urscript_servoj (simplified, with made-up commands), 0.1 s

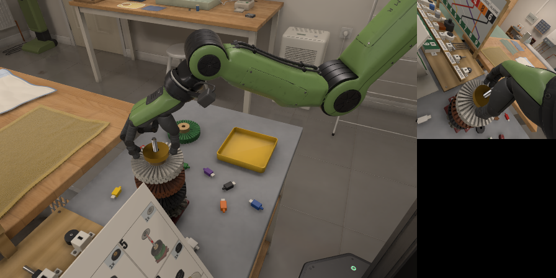R joints 27 5 89 -77 7, 626 -203 209, 3 0 -100, 99 -14 3, 59, tips 15 9 125, 24 83 125, 6 84 125, -10 40 66. Torso joints 852. Camera 604 251 594, -15 -76 -63, -98 21 -1
servoj([0.4628, 0.0880, 1.5549, -1.3519, 0.1275])
rq_move(97)
set_thumb([0.015, 0.009, 0.125])
set_index([0.024, 0.083, 0.125])
set_middle([0.006, 0.084, 0.125])
set_ring([-0.010, 0.040, 0.066])
set_torso([0.852])

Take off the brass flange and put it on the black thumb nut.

servoj([0.4614, 0.0872, 1.5539, -1.3502, 0.1276])
rq_move(117)
set_thumb([0.015, 0.013, 0.125])
set_index([0.024, 0.078, 0.125])
set_middle([0.006, 0.079, 0.125])
set_ring([-0.010, 0.041, 0.066])
